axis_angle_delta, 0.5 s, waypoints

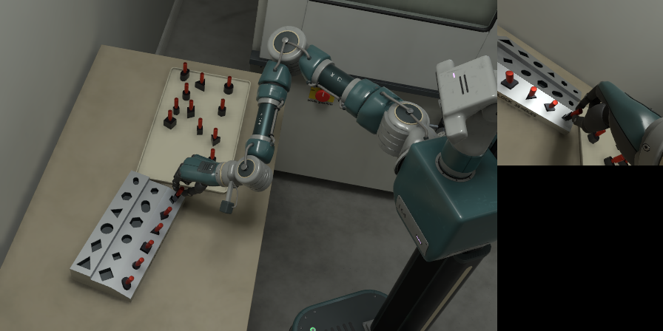R 519 -330 890, 30 -25 -92, 72 -58 39, 1, tips 15 35 125, 16 58 126, 6 44 67, -10 41 60, -21 40 54. Base. Camera 803 566 2213, -28 -55 -79, -94 34 10

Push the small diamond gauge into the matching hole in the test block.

position: 0.2 -0.5 -1.0; rotation: -0.50 -0.84 -0.21 2.5; gripper: 0.0; thumb: 0.1 0.6 -0.1; index: 0.1 -0.6 -0.2; middle: 0.0 0.0 0.0; ring: 0.0 0.0 0.0; little: 0.0 -0.1 0.0
base: 0.0 0.0 0.0
